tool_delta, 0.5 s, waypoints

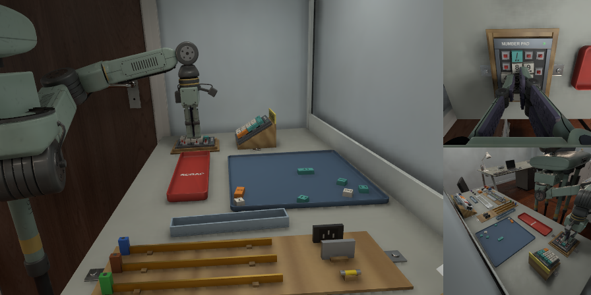R -104 239 983, 1 100 1, 0 1 -100, 8. Base. Camera 288, -2 29 96, 100 6 0

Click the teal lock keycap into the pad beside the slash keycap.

R517520485500499501517 B500500500
